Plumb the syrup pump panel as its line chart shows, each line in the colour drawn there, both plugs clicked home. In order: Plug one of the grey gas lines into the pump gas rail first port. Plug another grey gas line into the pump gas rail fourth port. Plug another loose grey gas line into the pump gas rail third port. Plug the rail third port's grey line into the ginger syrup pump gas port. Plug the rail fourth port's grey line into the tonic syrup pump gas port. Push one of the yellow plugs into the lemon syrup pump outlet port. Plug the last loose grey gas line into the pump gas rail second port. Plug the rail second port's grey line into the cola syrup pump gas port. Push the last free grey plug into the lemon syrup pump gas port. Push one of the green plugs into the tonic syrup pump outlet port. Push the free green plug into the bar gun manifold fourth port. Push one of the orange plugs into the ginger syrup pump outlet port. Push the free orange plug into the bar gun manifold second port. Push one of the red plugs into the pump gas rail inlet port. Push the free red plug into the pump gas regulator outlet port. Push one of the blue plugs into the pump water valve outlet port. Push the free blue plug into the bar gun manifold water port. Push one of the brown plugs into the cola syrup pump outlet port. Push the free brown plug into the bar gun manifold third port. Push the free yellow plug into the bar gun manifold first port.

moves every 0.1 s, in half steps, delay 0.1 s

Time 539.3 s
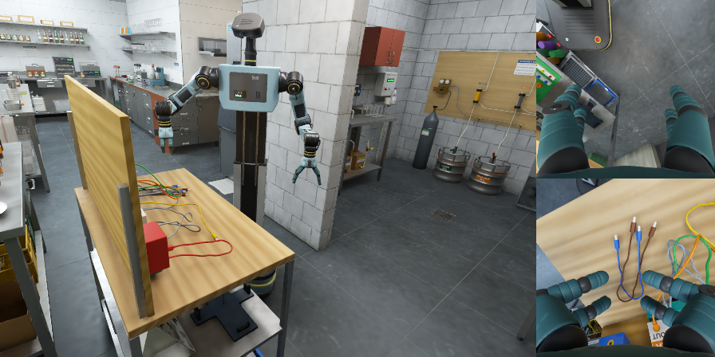C523 R378618601501600501530500405036t519474611i519526610m481526611r481474611e366572675 L558645598500600500600500494112t519566631i519434631m481434631r481566631e555591674

hold
hold
hold
hold
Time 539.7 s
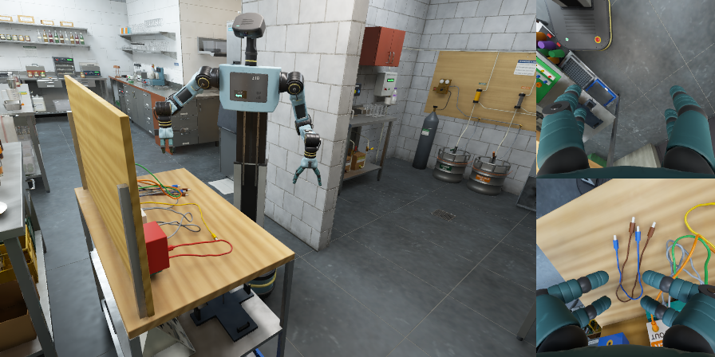C523 R379618600501600501530501405036t519474611i519526610m481526611r481474611e366572675 L558646597500600500600500494112t519566631i519434631m481434631r481566631e555591674

Re516520500
Re539544499
Re559562496
Re568566490
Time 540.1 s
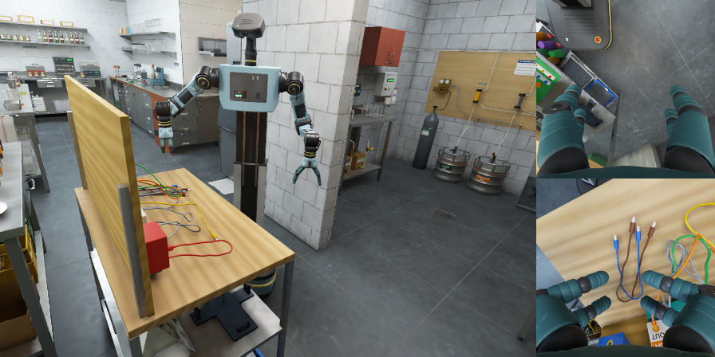C523 R379618600501600501530500405036t519474611i519526610m481526611r481474611e368574675 L558645597500600500600500494112t519566631i519434631m481434631r481566631e555591674

Re564558489
hold
hold
hold
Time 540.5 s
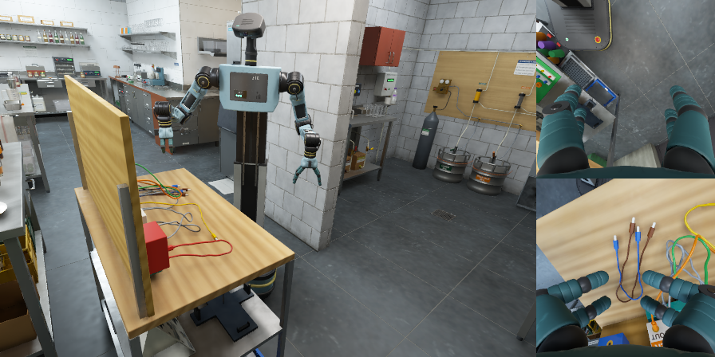C523 R379618601502600501530500405036t519474611i519526610m481526611r481474611e378584673 L558645597500600500600500494112t519566631i519434631m481434631r481566631e555591674

hold
R496520501500502500500e492494506
R490544500500504500500e487488511
R484578496500508502500e492490515
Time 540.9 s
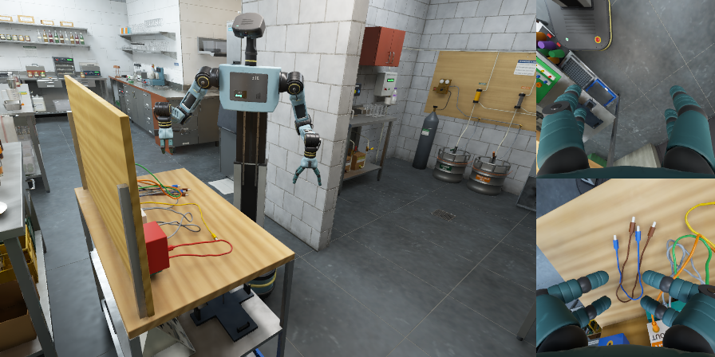C523 R379619600501600501530501404036t519474611i519526610m481526611r481474611e379584673 L558645597500600500600500494112t519566631i519434631m481434631r481566631e555591674

R479602495498510501500
R475618494498512501500
R473622493498512501500
R477610494497512503500
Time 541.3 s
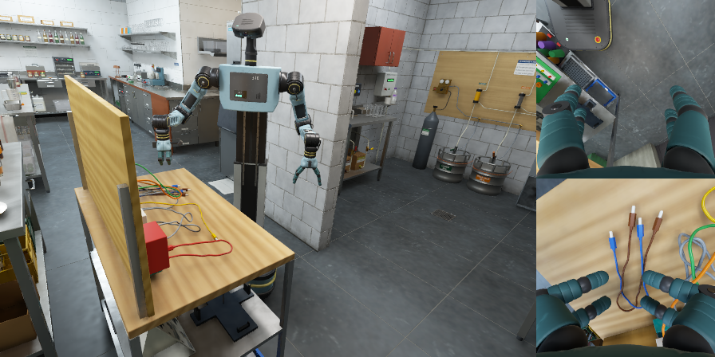C523 R375636599501600501524501403036t519474611i519526610m481526611r481474611e378583675 L558645597500600500600500494112t519566631i519434631m481434631r481566631e555591674

R481592495497510503500
R486570499
R490550500498506501500
R496530501
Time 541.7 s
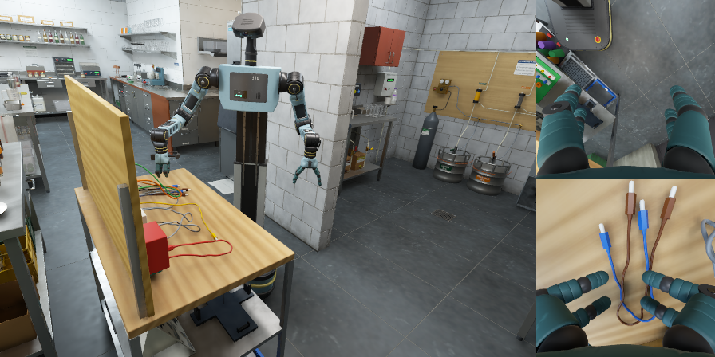C523 R371651598500600501519501402036t519474611i519526610m481526611r481474611e381586673 L558645597500600500600500494112t519566631i519434631m481434631r481566631e555591674

R498514500
hold
hold
hold
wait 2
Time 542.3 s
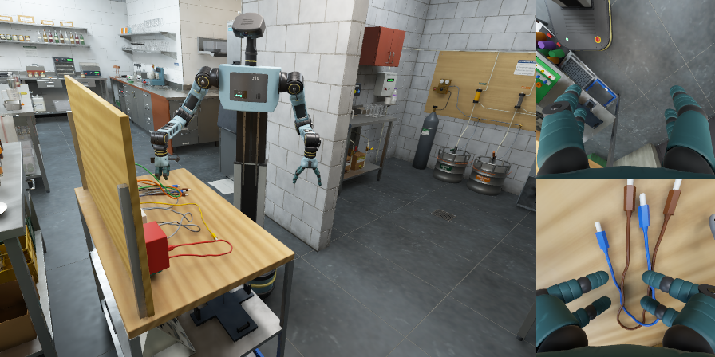C523 R371654598500600500517500401036t519474611i519526610m481526611r481474611e382586673 L558645597500600500600500494112t519566631i519434631m481434631r481566631e555591674

R500498500
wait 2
R508516500t500509499i500496499m500491499r500509499
R516534502500498498500
R529560501
R534576502500496498500t500502499i500494499m500497499r500503499
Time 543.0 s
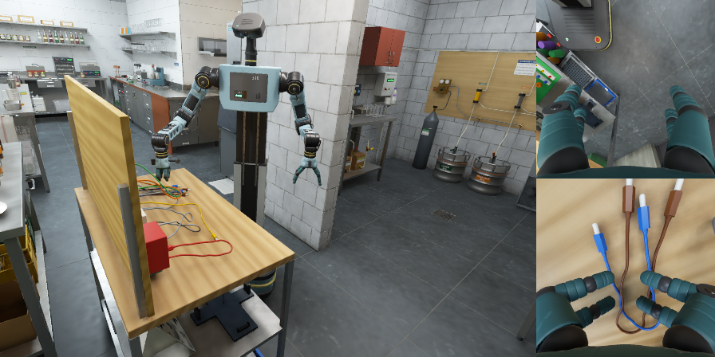C523 R372657598500600500518500402026t519481610i519523610m481520610r481480610e382587672 L558645597500600500600500494112t519566631i519434631m481434631r481566631e555591674

R529576501t500502499i500497499m500498499r500502499
R518566500t500500499i500496499m500500499r500501499
R508548502
R503532503t500499500i500498500
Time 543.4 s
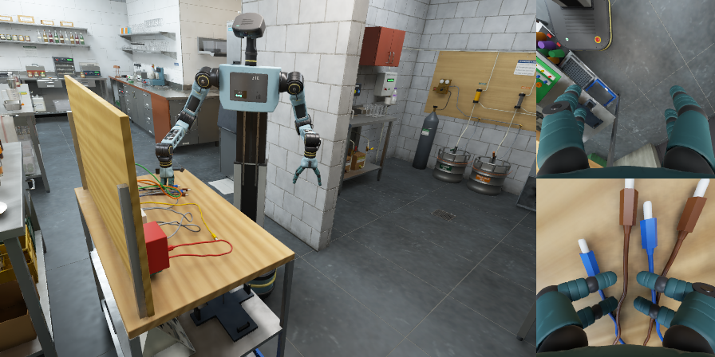C523 R377670598501600501519501402020t519483609i519519609m481518609r481483609e386590669 L558645597500600500600500494112t519566631i519434631m481434631r481566631e555591674

R501516502
R501508502
hold
hold
Rt500500501
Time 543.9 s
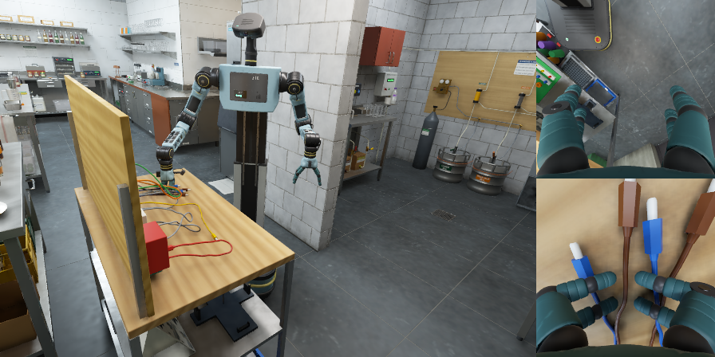C523 R377673598501600501519500402019t519483609i519518609m481518609r481483609e387590668 L558645597500600500600500494112t519566631i519434631m481434631r481566631e555591674

R500500502
Rt500505500i500495500m500495500r500505500
Rt500505500
Rt500505500i500495500r500505500
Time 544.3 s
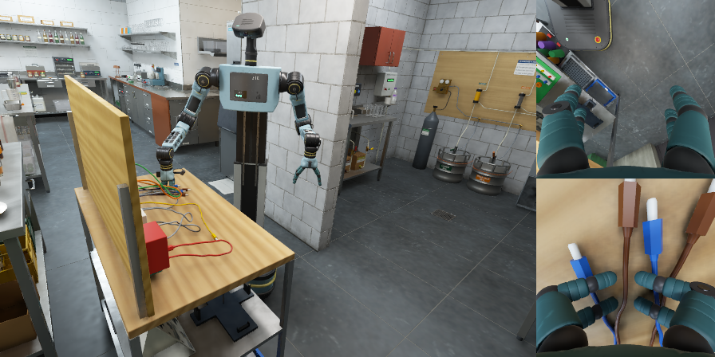C523 R377673598501600501519500402017t519484609i519517609m481517609r481484609e387590668 L558645597500600500600500494112t519566631i519434631m481434631r481566631e555591674

Rt500505500i500495500m500495500r500505500
Rt500505500i500495500m500495500r500505500
Rt500505500i500495500m500495500r500505500
Rt500505500i500495500m500495500r500505500
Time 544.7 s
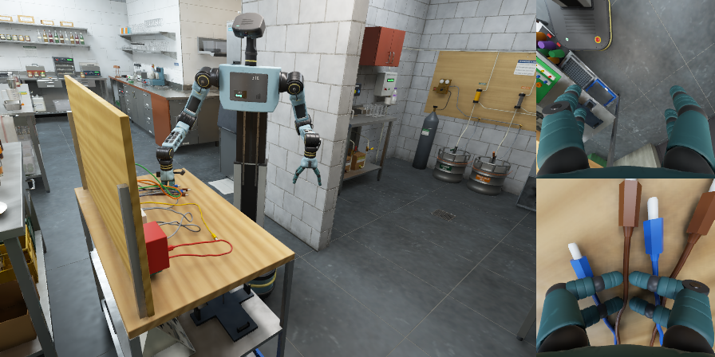C523 R377673598501600500519500402004t519491609i519511609m481511609r481490609e387590668 L558645597500600500600500494112t519566631i519434631m481434631r481566631e555591674

Rt500505500i500495500m500495500r500505500
Rt500501500i500499500m500495500r500505500
Rt500504497i500494496m500495496r500505496
R500502502500500498500t500510491i500485488m500486488r500514488
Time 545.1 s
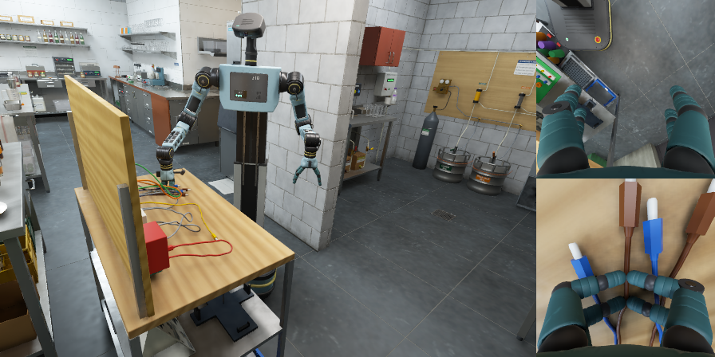C523 R377673598501600500519500402000t519493611i519509611m481509611r481492611e387590668 L558645598500600500600500494112t519566631i519434631m481434631r481566631e555591674

Rt500515485i500479478m500479478r500520478
R500498500t500516484i500478476m500478476r500522476
R500492500i500478477m500479477
R502486500
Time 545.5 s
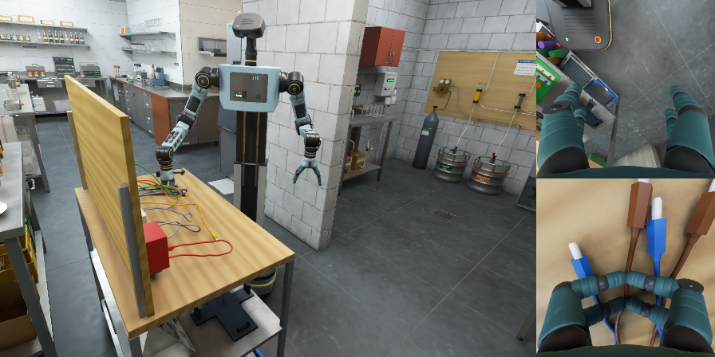C523 R377673598502600501519500402000t519494609i519508609m481507609r481493609e387590668 L558645597500600500600500494112t519566631i519434631m481434631r481566631e555591674

R501482502
R501484502
hold
hold
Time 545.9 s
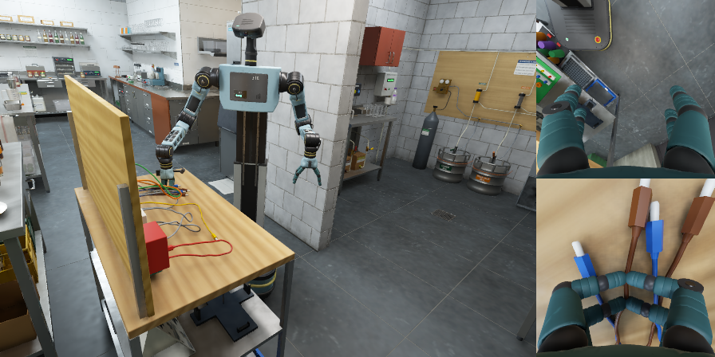C523 R377670598502600501519500402000t519494609i519508609m481507609r481494609e386590669 L558645597500600500600500494112t519566631i519434631m481434631r481566631e555591674

hold
R500498500
hold
hold
R497486505500496500500
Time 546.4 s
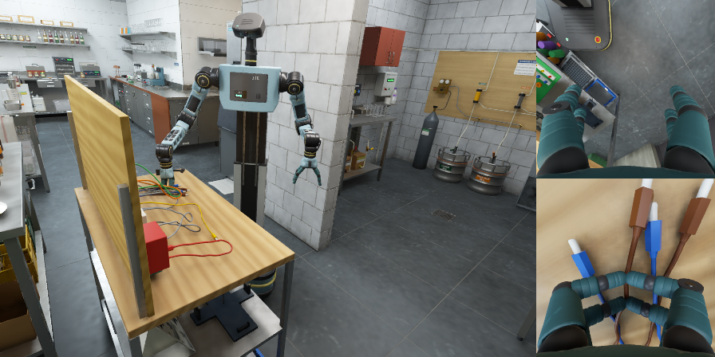C523 R377670598502600501519500402000t519494609i519508609m481507609r481494609e386590669 L558645597500600500600500494112t519566631i519434631m481434631r481566631e555591674

R492474508500492500500
R487462511500490500500
R487458513500488500500
R489462512500490500500
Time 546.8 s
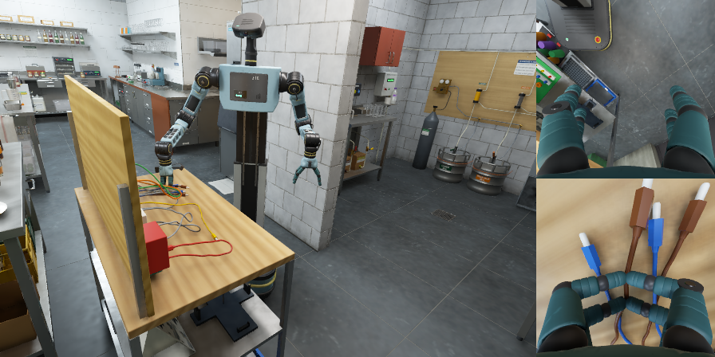C523 R376667599502600501522500403000t519494609i519508609m481507609r481494609e385589671 L558645597500600500600500494112t519566631i519434631m481434631r481566631e555591674

R489470510500492500500
R494482507
R497490503
hold
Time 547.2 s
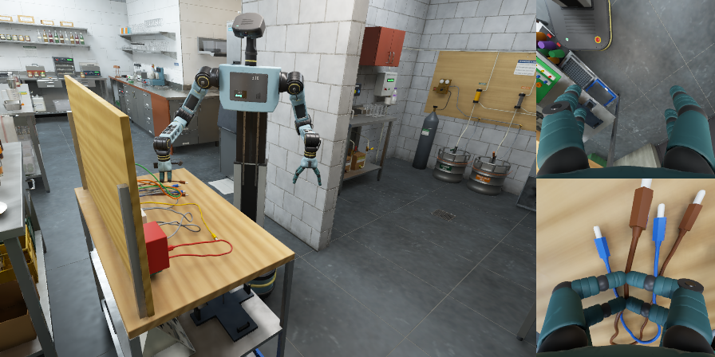C523 R374661600502600500527500404000t519494609i519508609m481507609r481494609e382586673 L558645597500600500600500494112t519566631i519434631m481434631r481566631e555591674

hold
hold
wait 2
R488498516500490500500
R474498531500478500500
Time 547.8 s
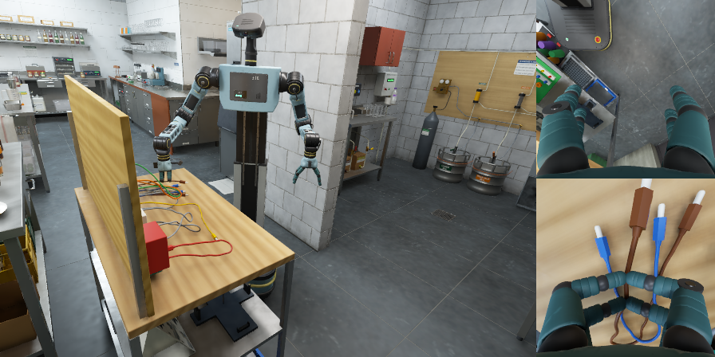C523 R374661600502600501527500404000t519494609i519508609m481507609r481494609e382586673 L558645597500600500600500494112t519566631i519434631m481434631r481566631e555591674

R452498552500462500500
R436500569500452500500e466456547
R425504579500444500500e465450549
R423510582500442500500
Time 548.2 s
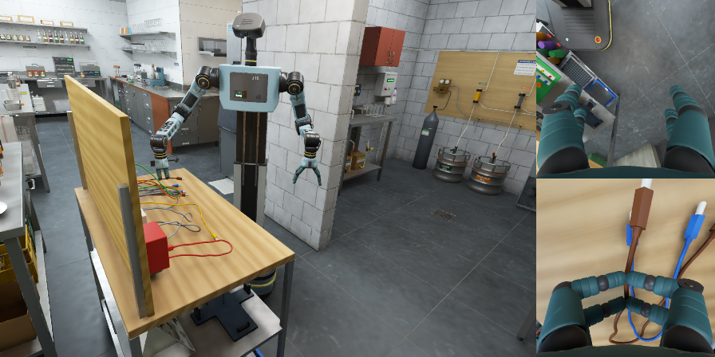C523 R366661609502600501547500412000t519494609i519508609m481507609r481494609e378581678 L558646597500600500600500494112t519566631i519434631m481434631r481566631e555591674

R425522581502444500500
R431536574501448502500
R450546554501462502500
R470548532r500521478
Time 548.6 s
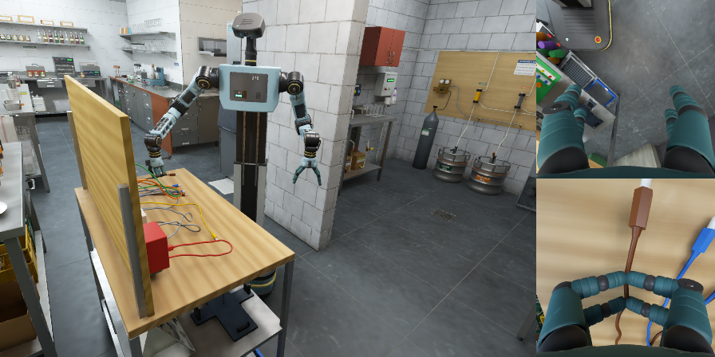C523 R353665622501600501572500431000t519494609i519507609m481507609r481494609e373574685 L558645598500600500600500494112t519566631i519434631m481434631r481566631e555591674

R488534514500492500500
R497518505
Ri500479478
hold
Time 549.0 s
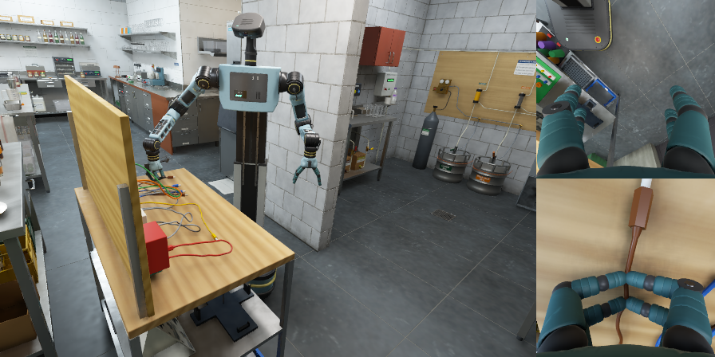C523 R351671624501600502576500436000t519494609i519507609m481507609r481494609e372574684 L558645597500600500600500494112t519566631i519434631m481434631r481566631e555591674

hold
R502482500t500515486i500479479m500480478
R502468500t500507498i500486493m500486493r500514493
R502466500t500485515i500510514m500510514r500489514
Rt500466519i500531519m500531519r500468519
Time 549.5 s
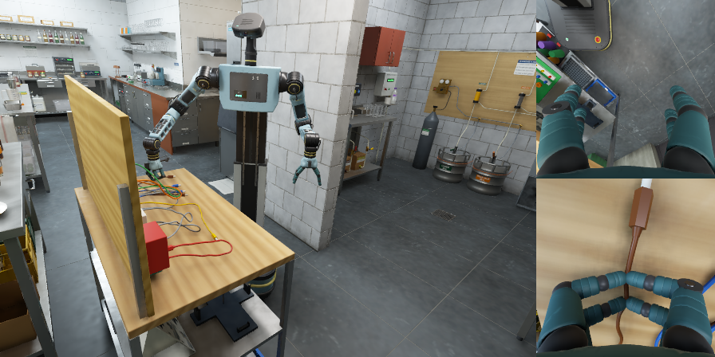C523 R351670624501600502576500435000t519494609i519507609m481507609r481494609e372573685 L558645598500600500600500494112t519566631i519434631m481434631r481566631e555591674

Rt500464515i500534515m500534515r500465515
R500496500i500528508m500529508r500471508
R500496500t500491501m500515502r500485502
Ri500506501m500506501r500494501
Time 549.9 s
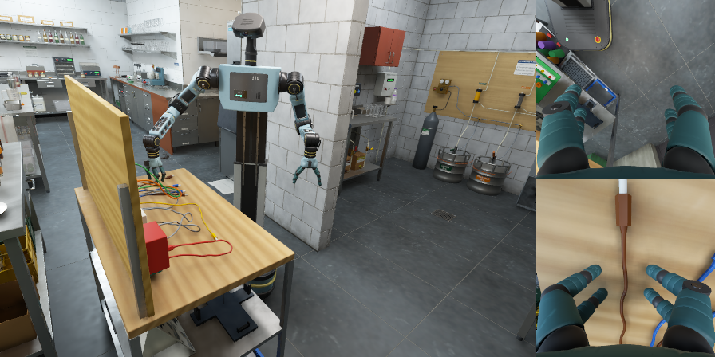C523 R351666625501600502576500435056t519461629i519534628m481534628r481466628e372572686 L558645598500600500600500494112t519566631i519434631m481434631r481566631e555591674

R502496500
hold
R502496500
R500496500
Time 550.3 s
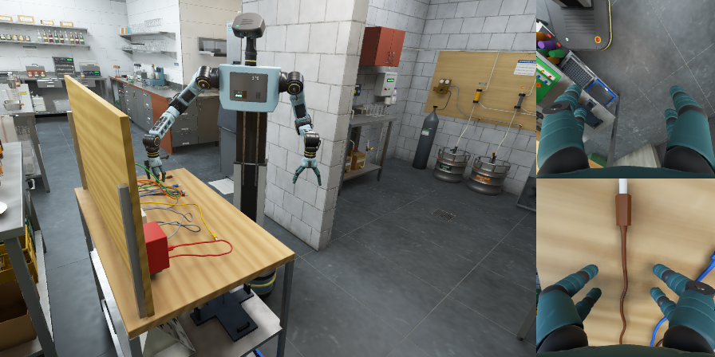C523 R351666624501600502576500435070t519457629i519543629m481543629r481457629e371572686 L558645598500600500600500494112t519566631i519434631m481434631r481566631e555591674

R500496500
R500496500
R501496502
R501496502
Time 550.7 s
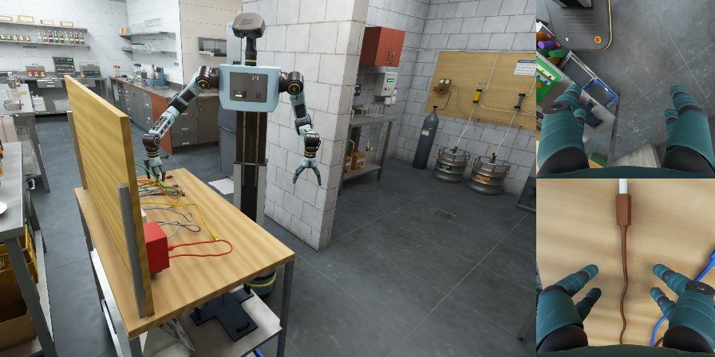C523 R351665624501600502576500435070t519457629i519543629m481543630r481457629e371571686 L558645598500600500600500494112t519566631i519434631m481434631r481566631e555591674

R502496500
R502496500
R502496500
R502494500
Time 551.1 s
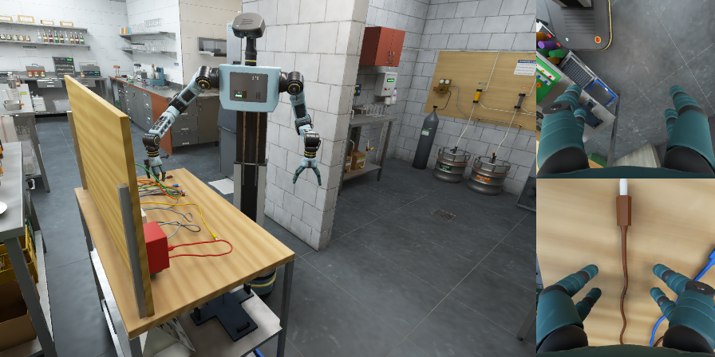C523 R351665624501600502576500435070t519457629i519543629m481543630r481457629e371571686 L558645598500600500600500494112t519566631i519434631m481434631r481566631e555591674

R502484500
R502472500
R500456500
R500448500
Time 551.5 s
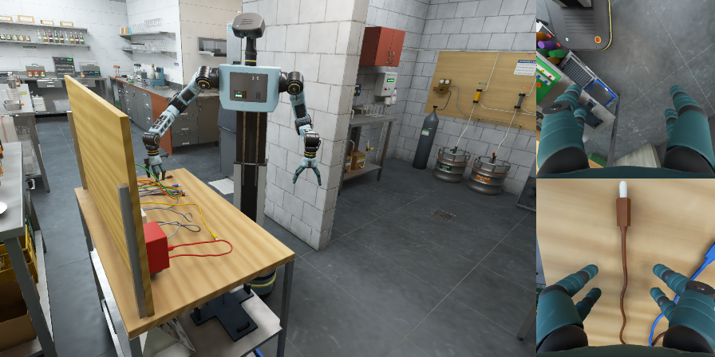C523 R351662624501600502576500435070t519457629i519543629m481543630r481457629e371570687 L558645598500600500600500494112t519566631i519434631m481434631r481566631e555591674

R501460502
R502478500
R502492500
hold
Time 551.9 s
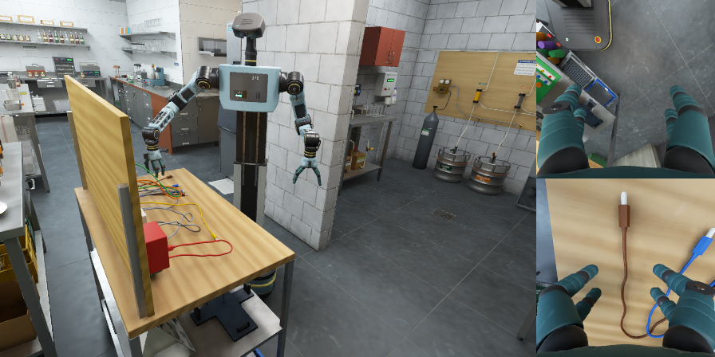C523 R351656625501600502576500435070t519457629i519543629m481543630r481457629e370567689 L558645598500600500600500494112t519566631i519434631m481434631r481566631e555591674

R500498500
hold
R505496497500492500500t500508491i500486484m500485484r500515484
R510492492500478500500t500515483i500485483m500485483r500515483
R520484484500458500500i500487485m500488485r500513485
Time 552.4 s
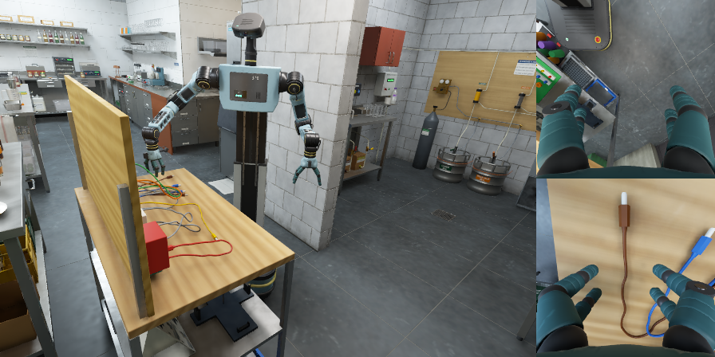C523 R351655624501600502577500436065t519459627i519540627m481540627r481460627e370567689 L558645598500600500600500494112t519566631i519434631m481434631r481566631e555591674

R529478474500438500500t500505494i500499498m500500497r500500497
R537472468500422500500t500504498i500492496m500492496r500508496
R541470465498414500500t500502497i500498497m500497497r500502497
R541470465498412500500t500507496i500490495m500490495r500510495
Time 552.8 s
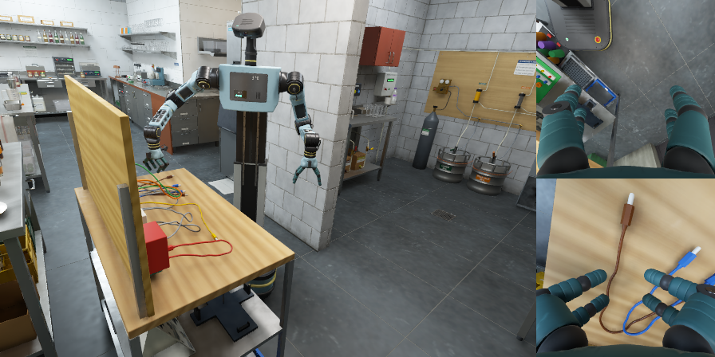C523 R355652621500600502593501462041t519472614i519528615m481529615r481471615e366564687 L558645598500600500600500494112t519566631i519434631m481434631r481566631e555591674

R541470465500412500500t500513492i500482488m500481488r500519488
R541470465500412500500t500502499i500497498m500498498r500503498
R541470465500412500500t500495502i500508502m500508502r500492502
R541474465499412498500t500492503m500512504
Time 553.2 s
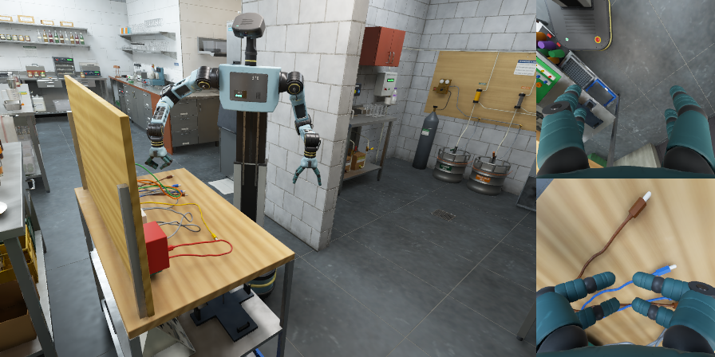C523 R360648616499600501600501506017t519482608i519515607m481515607r481485607e360558682 L558645598500600500600500494112t519566631i519434631m481434631r481566631e555591674

R541480465500414498500
R541492465500414498500e475480449
R541502465500414500500r500499500e480488446
R541512465499412498500e489502450
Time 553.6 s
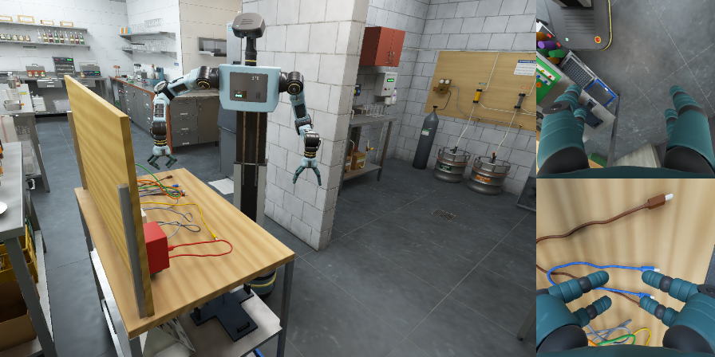C523 R368644609499600501581500559036t519474611i519526611m481526610r481474611e355553674 L558645598500600500600500494112t519566631i519434631m481434631r481566631e555591674

R539518464499412498500e500520457
R539524464499412498500
R541526465500412500500
R541526465498412500500
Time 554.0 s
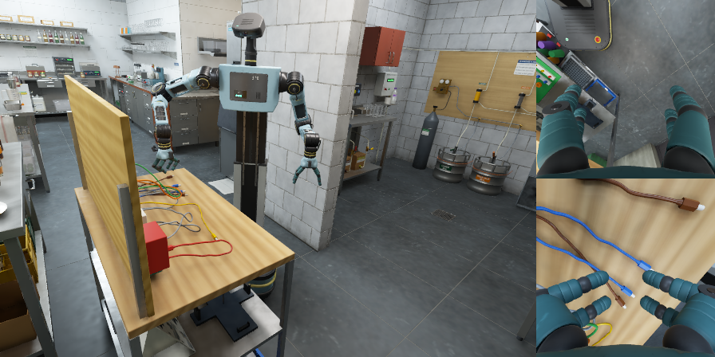C523 R375647603499600500542500591036t519474611i519526611m481526610r481474611e355555666 L558645597500600500600500494112t519566631i519434631m481434631r481566631e555591674

R541526465500412500500
R539524468499418498500
R534520471500430500500
R528514478498444500500
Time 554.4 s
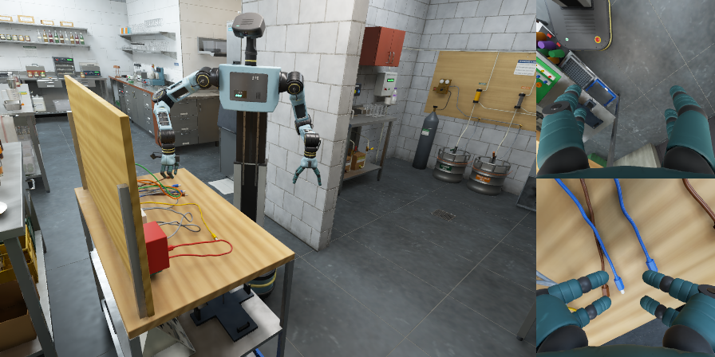C523 R380651597499600500499500600036t519474611i519526611m481526610r481474611e358563661 L558645597500600500600500494112t519566631i519434631m481434631r481566631e555591674

R523510483498458500500e501502471
R513506489498472500500e491486469
R505504495e489484477
R502502500500494500500
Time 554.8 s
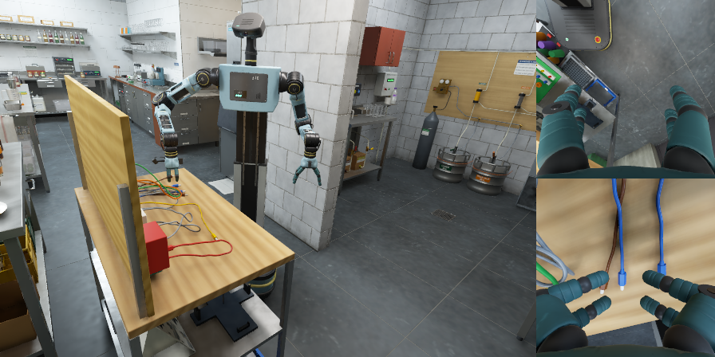C523 R385654593499600500465500594036t519474611i519526611m481526610r481474611e359565656 L558645597500600500600500494112t519566631i519434631m481434631r481566631e555591674

hold
hold
hold
R496514499499502504500t500510498i500490498m500490498r500510498
R492530498496506509500
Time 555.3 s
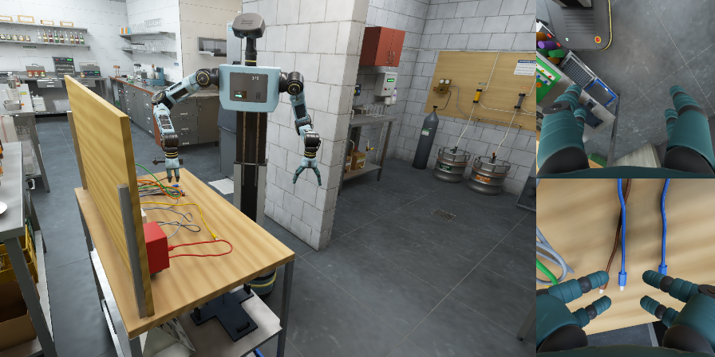C523 R385654593499600500463500593036t519474611i519526611m481526610r481474611e358564655 L558645597500600500600500494112t519566631i519434631m481434631r481566631e555591674

R487552495495508513500m500492499
R487564495494510517500t500504497i500493496m500493496r500507496
R489564495494508515500t500501500i500499500m500499500r500501500
R494556499i500500501r500500501
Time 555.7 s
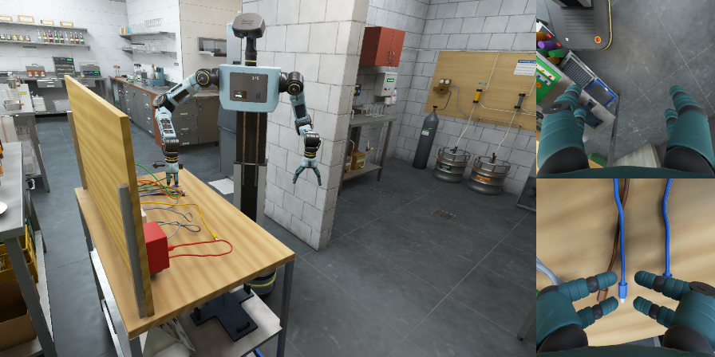C523 R383661592494600498466500594017t519484608i519517609m481516608r481484609e361569654 L558645597500600500600500494112t519566631i519434631m481434631r481566631e555591674

R498544500i500501501
R500536500
R500526502
R500516502
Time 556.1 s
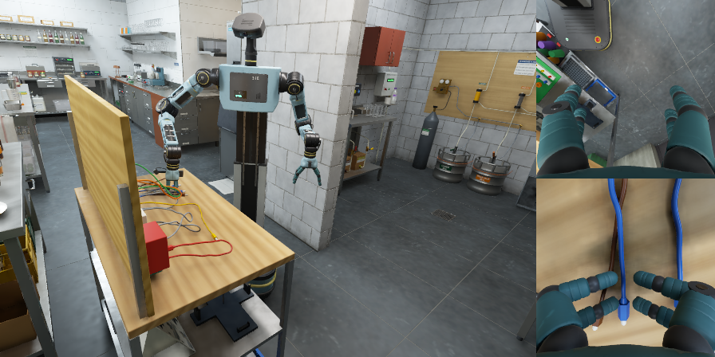C523 R382670591489599497469500595016t519484609i519516609m481516609r481484609e365574653 L558645597500600500600500494112t519566631i519434631m481434631r481566631e555591674

hold
hold
hold
Rt500505500i500495500m500495500r500505499
